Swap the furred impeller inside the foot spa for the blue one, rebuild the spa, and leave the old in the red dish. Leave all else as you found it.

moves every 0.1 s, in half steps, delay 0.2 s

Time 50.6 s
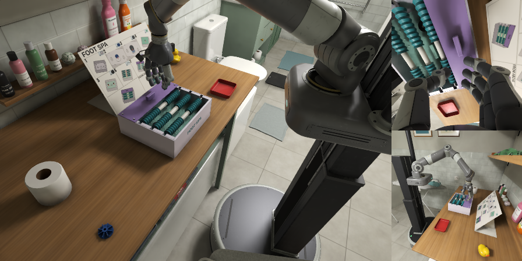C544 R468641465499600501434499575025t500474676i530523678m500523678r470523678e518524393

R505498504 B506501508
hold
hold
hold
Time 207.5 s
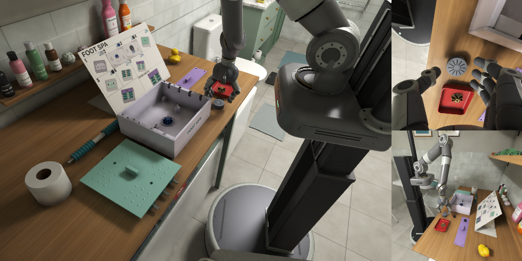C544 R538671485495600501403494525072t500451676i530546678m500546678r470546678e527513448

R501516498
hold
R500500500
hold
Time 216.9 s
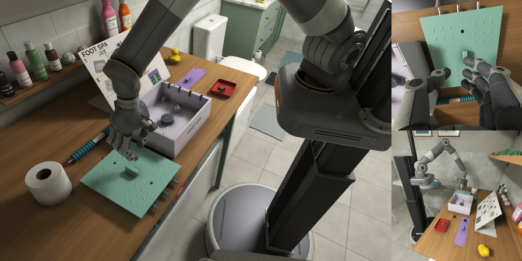C544 R456653378498600496444496417026t500474676i530523678m500524678r470523678e522511374

hold
R502500501
hold
hold
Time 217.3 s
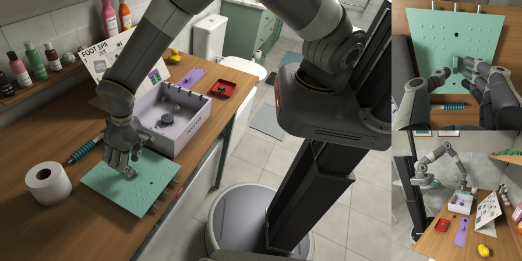C544 R455659374498600496452495413026t500474676i530523678m500524678r470523678e520514374

hold
R500522500e492516494
R500544500e483530493
R500546500
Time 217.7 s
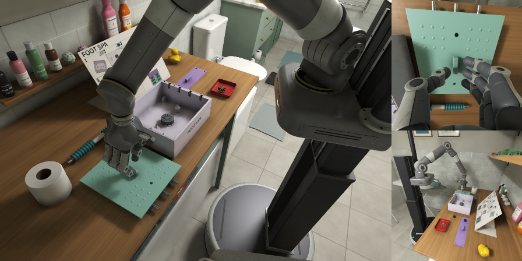C544 R455659374498600496451495413026t500474676i530523678m500524678r470523678e520514374

R499532502
R500514500
R500504500
hold
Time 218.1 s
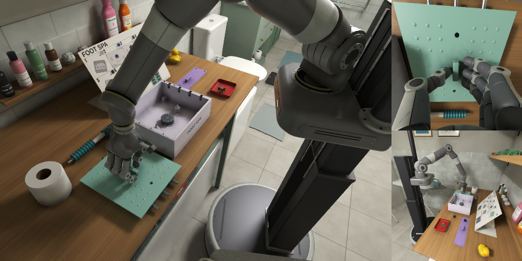C544 R455668374498600496451495413026t500474676i530523678m500524678r470523678e517520373

R500500503
hold
hold
Rt500506500i500496500m500495500r500494500
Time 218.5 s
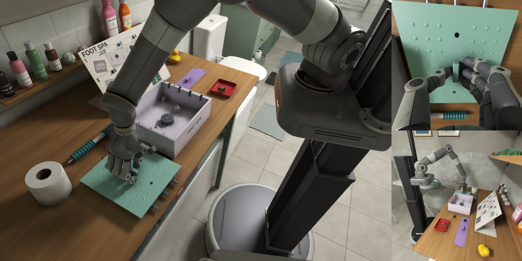C544 R455668374498600496451495413026t500474676i530523678m500524678r470523678e517520373

hold
Ri500496500m500495500r500494500
Rt500506500i500495500m500495500r500494500
Rt500506500m500495500r500494500
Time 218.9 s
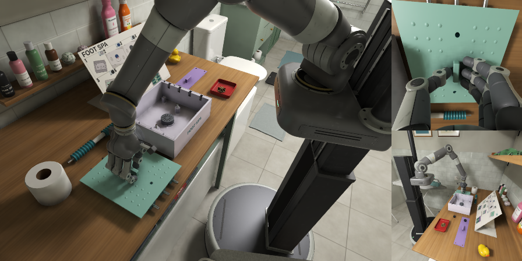C544 R455668375498600496451495413018t500478676i530520678m500520678r470519679e517520374

Rt500501500i500495500m500495500r500494500
Ri500495500m500494499r500494499
Ri500495500m500500499r500499499
Ri500495500
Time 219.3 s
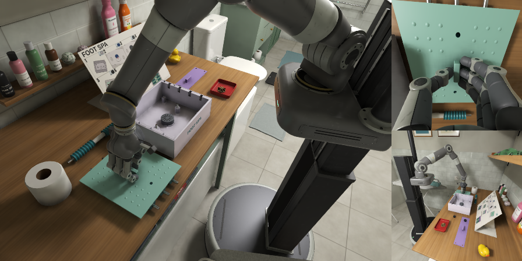C544 R455668375497600496451495413012t500481677i530515678m500516679r470514679e517520374

Rt500505498i500499499m500498499r500497499
Rt500512495i500496498m500493498r500492498
Rt500516494i500494497m500491498r500490497
hold
Rr500492497
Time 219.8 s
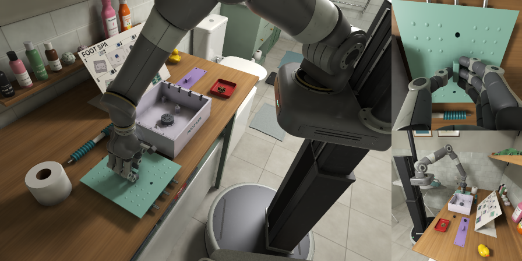C544 R455668375498600496451495413011t500481676i530513678m500515678r470512678e517520374

Ri500493497
Rt500515494m500492497
hold
R500484500m500491497r500491497
R500460500t500516493r500491496
R500432503500502500500t500518493i500492497r500490496
R504408505500504500500t500519491i500491496m500489496r500489495
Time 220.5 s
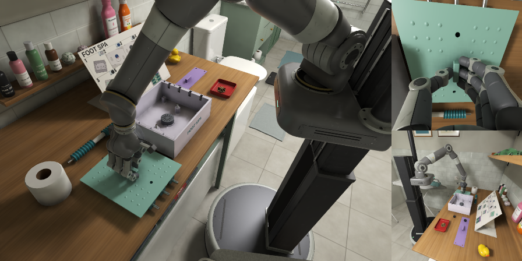C544 R455664375497600496451495413009t500482676i530513678m500514678r470511678e518517374

R508404523500514500500
R517412555501532498500t500519492e545444510
R527430582500550497500e539452514
R533450601498562499500e531460522
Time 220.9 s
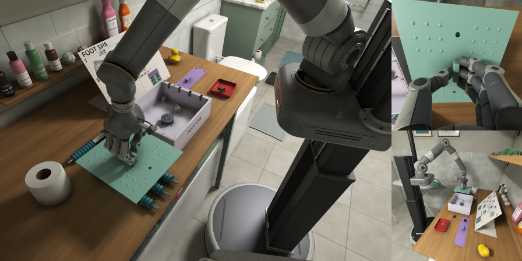C544 R457645381496600496441495420008t500482676i530513678m500514678r470511678e528504376

R535466612500568500500
R536478613501568498500
R538486612501568498500
R538494612501568498500
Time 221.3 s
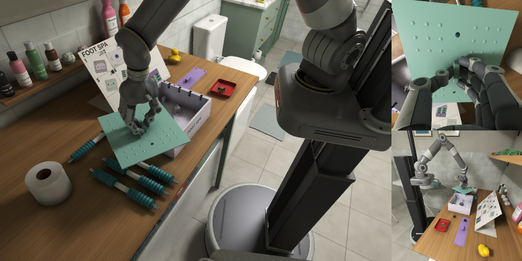C544 R464637401495600497412494453008t500482676i530513678m500514678r470511678e533498380

R536500613501568498500e489504519
R536508613500568500500e480512517
R535516608500566500500
R533526604501562498500
